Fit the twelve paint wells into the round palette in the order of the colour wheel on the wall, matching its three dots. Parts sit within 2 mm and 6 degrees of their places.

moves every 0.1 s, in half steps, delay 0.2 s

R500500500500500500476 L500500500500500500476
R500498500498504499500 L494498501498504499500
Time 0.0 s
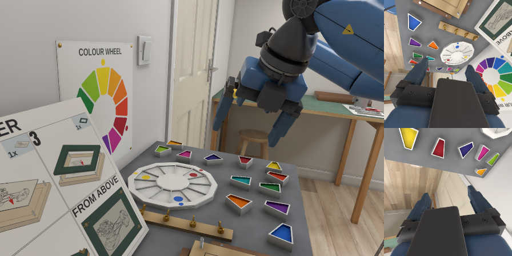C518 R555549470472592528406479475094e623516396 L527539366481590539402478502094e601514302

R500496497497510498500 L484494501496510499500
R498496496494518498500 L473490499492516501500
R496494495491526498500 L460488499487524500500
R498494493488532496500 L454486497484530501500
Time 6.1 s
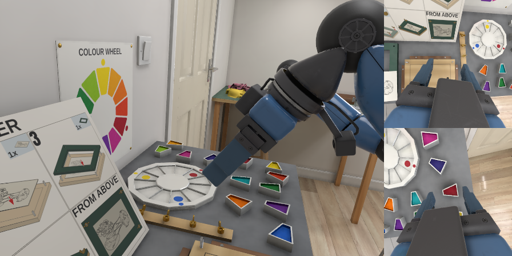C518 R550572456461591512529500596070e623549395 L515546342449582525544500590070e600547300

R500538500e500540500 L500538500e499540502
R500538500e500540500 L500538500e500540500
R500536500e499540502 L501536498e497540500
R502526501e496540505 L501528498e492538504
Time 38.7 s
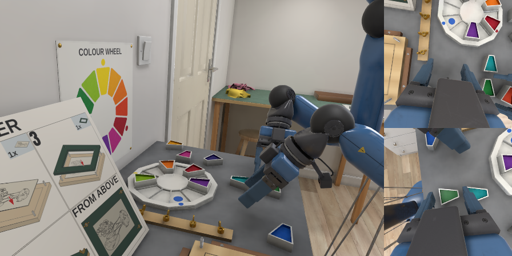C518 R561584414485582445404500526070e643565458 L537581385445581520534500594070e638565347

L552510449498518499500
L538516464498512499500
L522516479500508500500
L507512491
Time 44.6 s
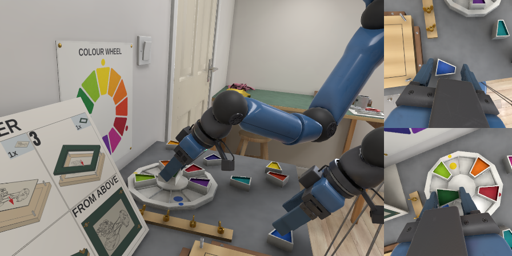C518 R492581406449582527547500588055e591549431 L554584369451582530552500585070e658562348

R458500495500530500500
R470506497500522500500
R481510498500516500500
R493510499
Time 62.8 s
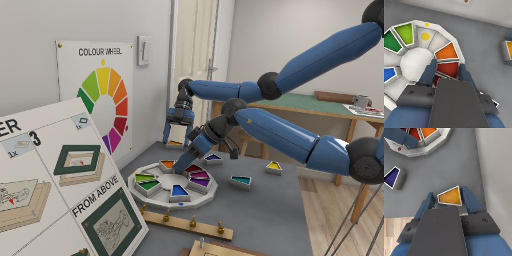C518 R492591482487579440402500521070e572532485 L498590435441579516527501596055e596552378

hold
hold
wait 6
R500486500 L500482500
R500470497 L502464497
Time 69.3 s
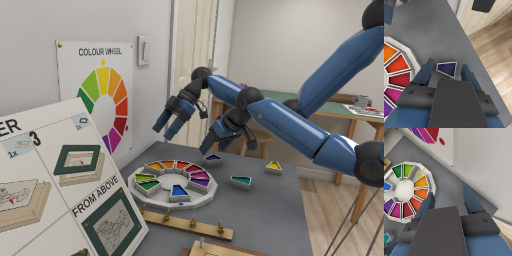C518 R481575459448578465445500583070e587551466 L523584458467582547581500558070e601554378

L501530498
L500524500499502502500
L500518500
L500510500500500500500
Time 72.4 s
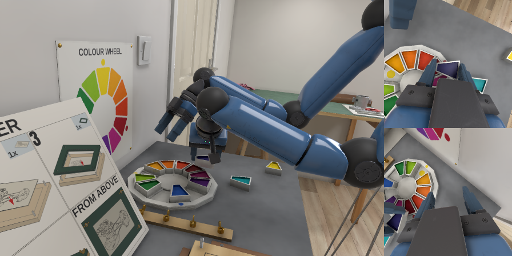C518 R484575457449578464442500581070e590552465 L516581432504582558600500492055e586549369

R583510445501472498500 L489500456499534502500
R586512445502472497500 L487500455499536502500
R586512445502472497500 L487498455500536500500
R586512445501472498500 L487498455500534500500
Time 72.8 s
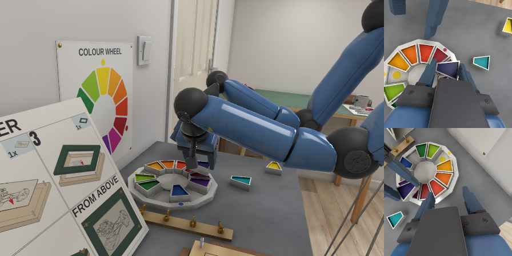C518 R501578447458579456427500569070e600558462 L513581422519582554594500466055e578543367

R586512445501472498500 L487498455500534500500
R586508448502472497500 L490498457500532500500
R584504446502470497500 L491500460497530500500
R580502448501472498500 L492506471497522500500
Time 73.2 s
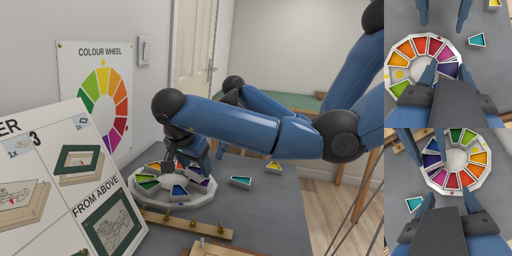C518 R519580435468580450415499552070e612562459 L510581412533582547581500442055e568535365

R571504454501476498500 L496508482500514500500
R554510466501482498500 L499508492
R536516477501488498500 L500504497499502502500
R519512489 L498502499
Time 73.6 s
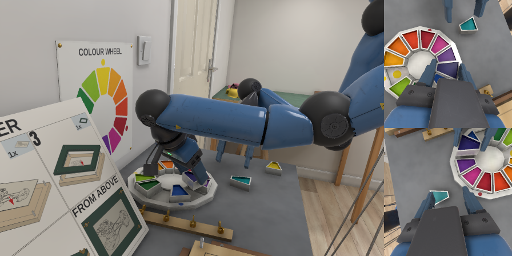C518 R537581424480582446406499534070e622564457 L509582405541582540570500429055e562528365

R505506496
R500502500
hold
hold
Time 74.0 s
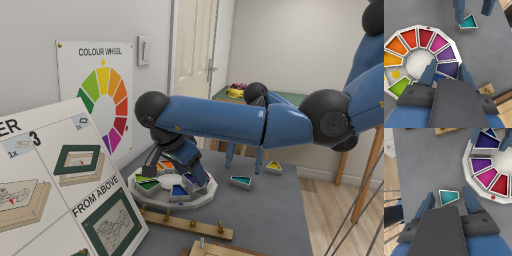C518 R542584420483582446404500529070e626565456 L508583405541582539569500428055e562528365

R500514500 L502510501
R500528500498498499500 L502522501
R503530500 L502524501501500498500
R502524501 L500522500
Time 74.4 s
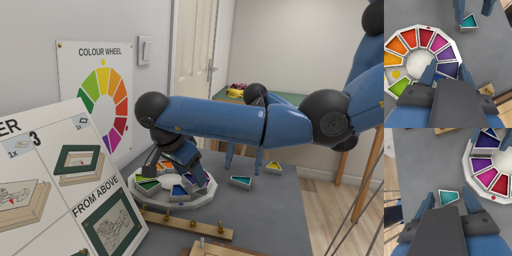C518 R541585420483582446404500529070e626565456 L508584405541582539569500428055e562528365

R500518500 L501518498
R500510500 L500512500
L500506500
hold
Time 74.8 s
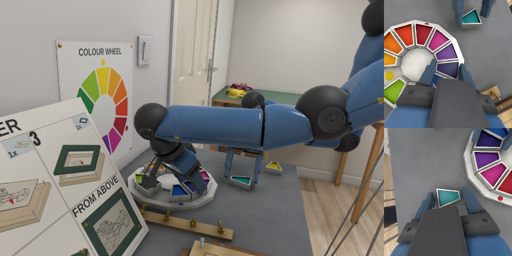C518 R542590420484582445404501528070e628565456 L509589405542582540569500428055e561526365

R500500500
hold
R500500500500500500474 L500502500500500500515
hold
R500500500
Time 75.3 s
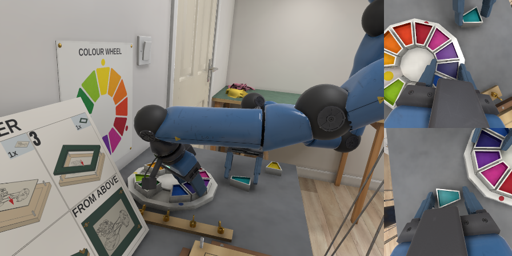C518 R542591420484582445404501528070e628565456 L509590405542582540569500428055e561526365

L500500500
hold
hold
hold
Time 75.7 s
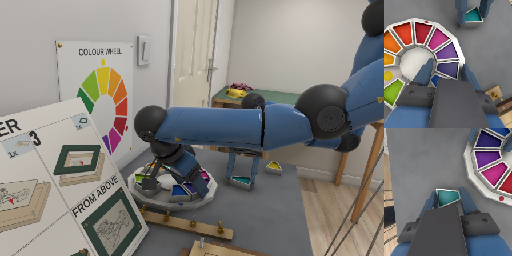C518 R542591420484582445404501528055e628565456 L509590405542582540569500428070e561526365

hold
L500482500
L503464500
L508458499500494500500
R500498500 L516464499500486500500
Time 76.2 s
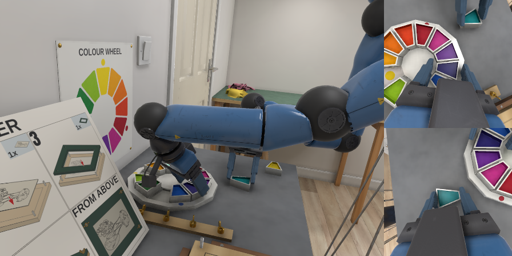C518 R542591420484582445404501528055e628565456 L508587405542582540569500428070e561526365

R500486500 L524478498500478500500
R498472499502502501500 L532494494500472500500
R492460497502508501500 L537500491500468500500
R485454493500514500500 L540500488500466500500
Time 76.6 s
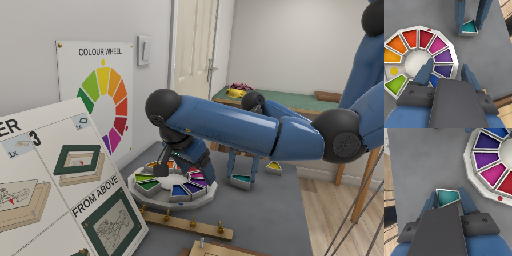C518 R542589421484582445404500529055e628565456 L512581404536582544578500437070e568536363

R474464488497522500500 L539500485500466500500
R462480483499530502500 L537500481500466500500
R457492484500536500500 L534498479498466499500
R455496483500538500500 L532496474498466499500
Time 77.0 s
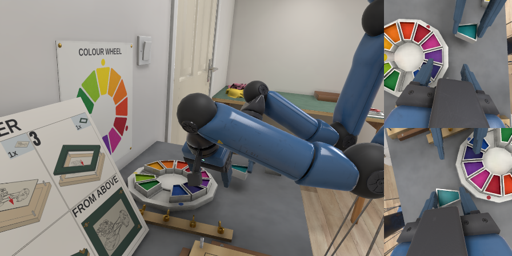C518 R537582419476582448409500541055e625565456 L521581401522583551591501459070e583549358

R453498482500538500500 L533494470500466500500
R453498482499538502500 L533492467500466500500
R455500483499538502500 L533490464498466499500
R455498483500538500500 L529490462498464499500
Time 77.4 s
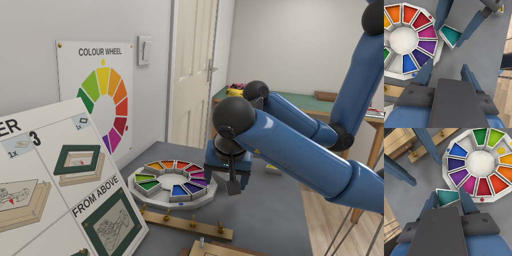C518 R528581415464582455422500563055e621564454 L527580396509583555598501482070e596557354

R455498483500540500500 L527490458500466500500
R453498482500540500500 L527490455500466500500
R455498480500538500500 L528490451498466499500
R456498481502538501500 L526490447498466499500
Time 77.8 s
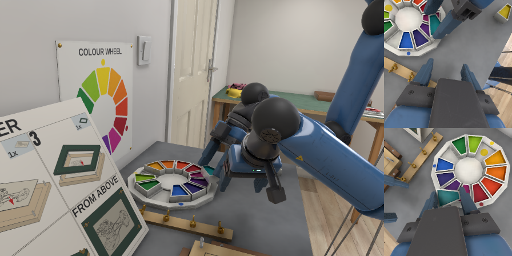C518 R518581411453582468444501583055e617563451 L534578388494584555600501509070e609562351

R455500483500538503500 L524490450498468499500
R455500483499538502500 L521492453498472499500
R455498483500538500500 L514494463498478499500
R453498482500538500500 L510498475500486500500
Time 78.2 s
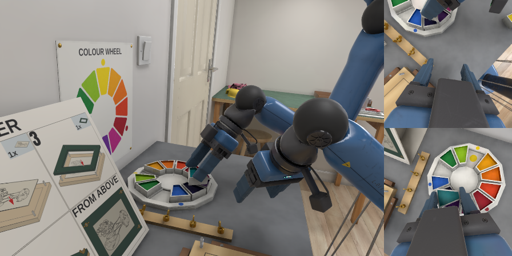C518 R507581407445582483471500596055e609561446 L539575376481584551594500535070e621564349

R453498482500538500500 L504500488500494500500
R455498483500538500500 L501502496
R458498483500536500500
R462500483500532500500
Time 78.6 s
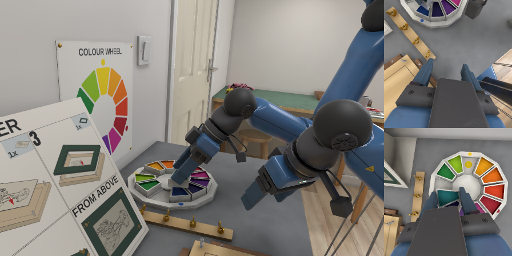C518 R496581403442582502504500600055e599556438 L542575370475584548589500545070e625565348

R473504489499524502500
R483508492499516502500
R492508497 L502500501
R497504500
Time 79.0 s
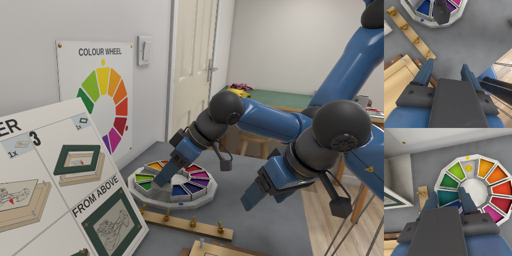C518 R488582400444582515525500597055e590549431 L541575370476584548589500545070e625565348

hold
hold
hold
R503512500
R502524501
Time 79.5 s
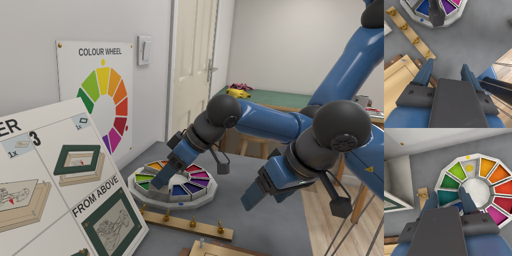C518 R488583400444581515527500596055e589548430 L542575370476584548589500545070e625565348

R502526501
R500520500
R501516498
R500512500
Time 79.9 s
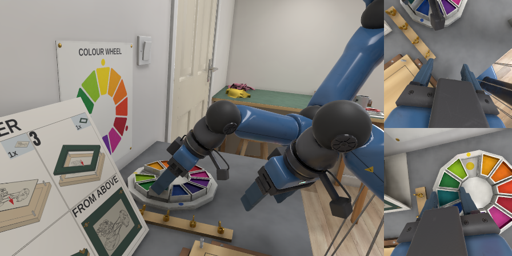C518 R488587400444581515527500596055e590548430 L542575370476584548589500545070e625565348

hold
R500502500
hold
hold
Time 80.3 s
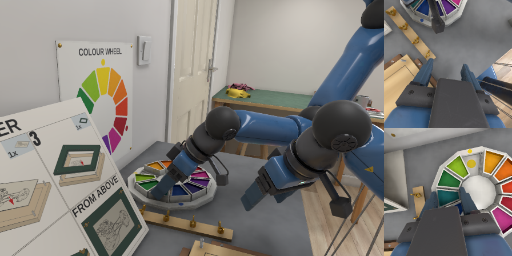C518 R488590400444581515527501596055e590548430 L542575370476584548589500545070e625565348

R500502500501502498515
hold
hold
hold
hold
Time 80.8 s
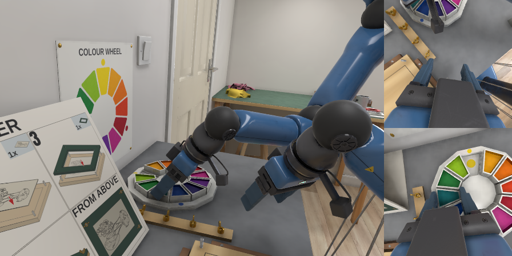C518 R488590400445582516528500596056e589548430 L542575370476584548589500545070e625565348

hold
R500488500
R500472500
R491462495
R473462489
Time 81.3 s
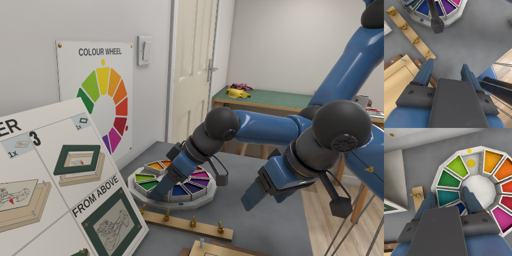C518 R488589400445582516528500596070e589548430 L542575370476584548589500545070e625565348

R461466485
R458468483
R469476488
R486490495
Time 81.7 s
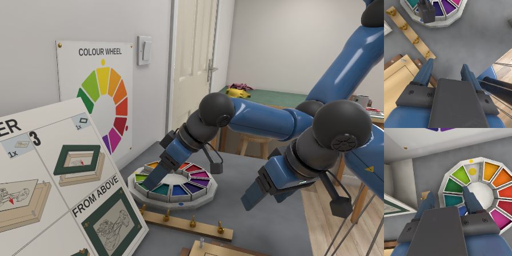C518 R483581398445582516528500596070e584543427 L542575370475584548589500545070e625565348

R498500499
hold
hold
hold
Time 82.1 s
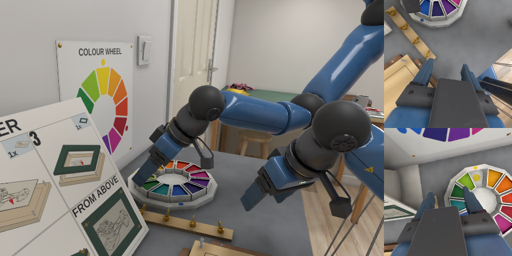C518 R478579396445582516528500596070e580539425 L542575370476584548589500545070e625565348

B500500499
B499498490
B497494473
B495489457
B494486446
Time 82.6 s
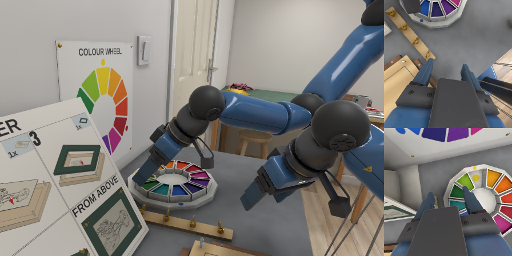C518 R478579398445582517529500596070e581539427 L541575371476584548590500544070e625565349

B494485441
B494486444
B495489454
B497493470
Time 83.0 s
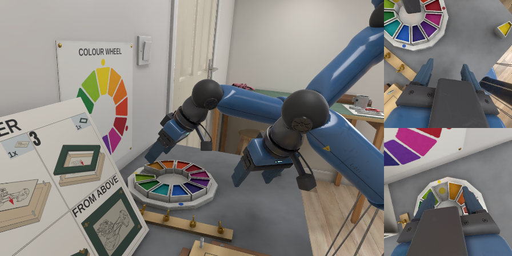C518 R483579431448582525543500590070e588539443 L541575395484584551595500530070e620565360

B499497486
B500497486
B499493472
B498488456
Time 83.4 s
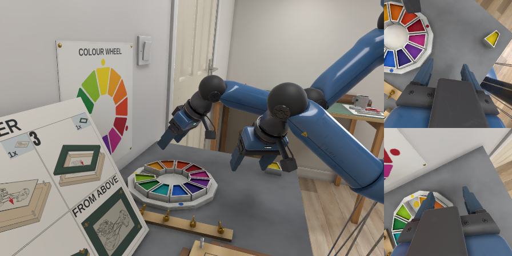C518 R488578452451582530552500586070e594539453 L542575410489584552598500520070e617565367

R504500508498500499500 B498484445
B498483441
B498485446
B498489456
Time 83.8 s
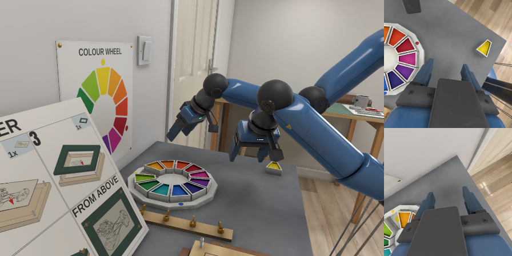C518 R496579476455582536562499578070e601539465 L544575428496584554600500508070e614565377

B499493472
hold
hold
hold
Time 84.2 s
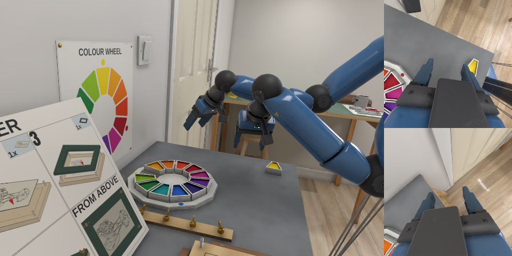C518 R509579503460582541572500570070e611539477 L551575449503585553600500495070e612565388

hold
hold
L504500501500494500500
L509502502500486500500
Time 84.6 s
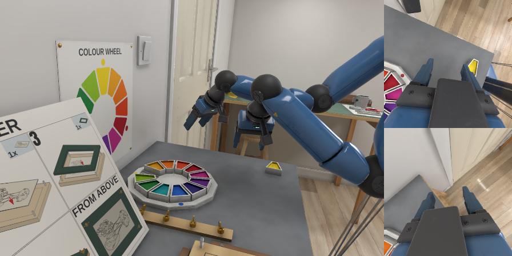C518 R508579503461582541572500569070e611539477 L550575449503584554600500495070e612565388

L514504501500478500500
L517506501502472501500
L520506500502468501500
L522508502503464500500
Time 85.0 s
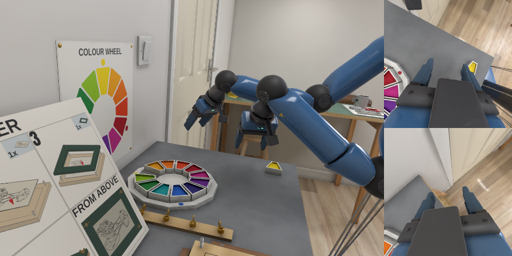C518 R508579503461582541572500569070e611539477 L552576449498584554600500505070e616565386

L523508503503464500500
L523508503500466500500
L522506502500466500500
L522506502502464501500
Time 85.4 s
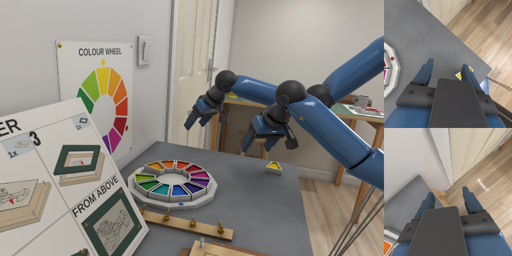C518 R509579503461582541572500569070e611539477 L557578449483584552595500530070e626565380

L522508502502464501500
L522508502502466501500
L522508502502466501500
L520508503502464501500
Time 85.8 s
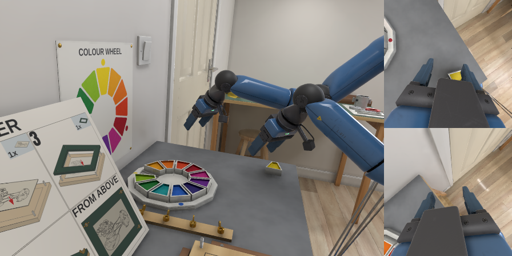C518 R509579503461582541572500569070e611539477 L561579450469583546583500555070e632564373

L520508503501464498500
L522506502501466498500
L522504502502466501500
L522502502502464501500
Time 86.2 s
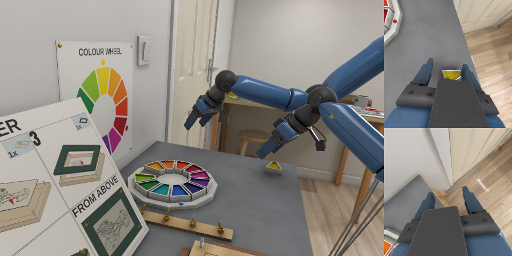C518 R509579503461582541572500569070e611539477 L566581450458583537566500575070e631563367

L520500503502466501500
L519500502500470500500
L514508501500478500500
L509512502500486500500
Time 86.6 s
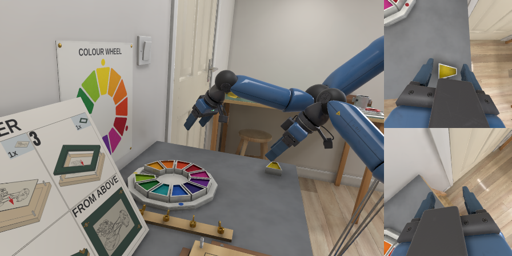C518 R509579503461582541572500569070e611539477 L571581451448582525544500590070e627563366

L504510501
L501506498500498500500
hold
L500500500
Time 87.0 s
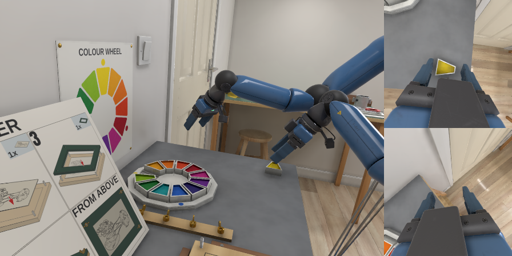C518 R509579503461582541572500569070e611539477 L573583451446582519532500595070e624564368

hold
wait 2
L500514500
L500528500
L500530500
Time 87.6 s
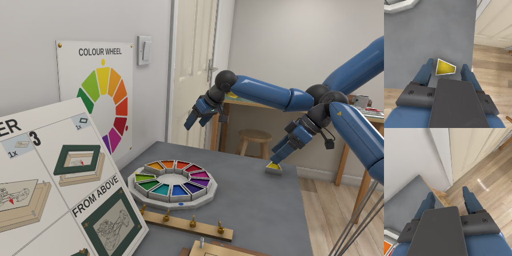C518 R509579503461582541572500569070e611539477 L573584451445582519532500595070e625564368

L501526498
L501518498
L500510500
L500504500
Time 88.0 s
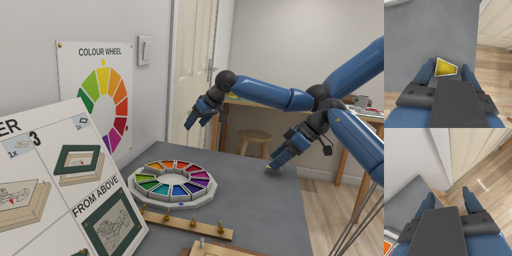C518 R509579503461582541572500569070e611539477 L573590451445582519532500595070e625563366

hold
hold
L500500500498500499474
hold
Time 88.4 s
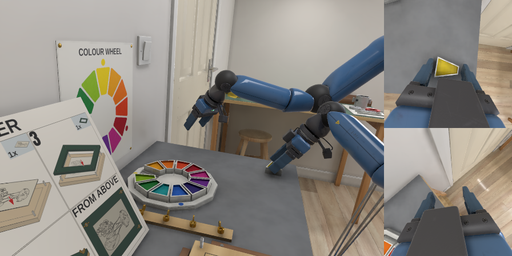C518 R509579503461582541572500569070e611539477 L573591451445582519532500595070e625563365

hold
hold
hold
hold
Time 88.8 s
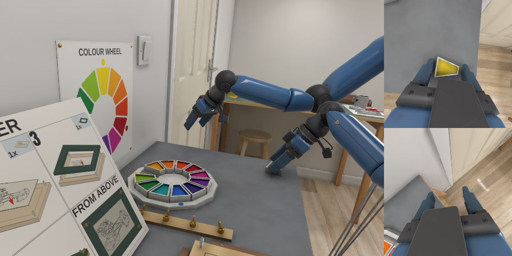C518 R509579503461582541572500569070e611539477 L573591451446582518532500595070e625563365

hold
hold
L500484500
L498470499
L487460497500506500500
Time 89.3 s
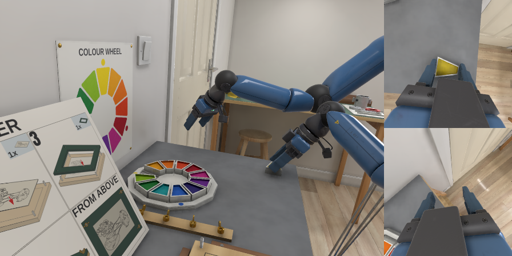C518 R509579503461582541572500569070e611539477 L573591451446582518532500595055e625563365

L471456492500514500500
L451466485500522500500
L433480481500530500500
L423490478502536501500
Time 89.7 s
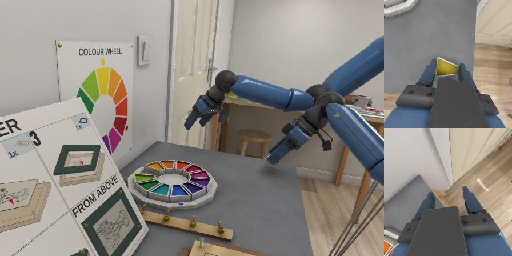C518 R509579503461582541572500569070e611539477 L569584450447582521537500593055e626564367

L420496476500536503500
L417498476499536502500
L417500476499538502500
L417500476499538502500
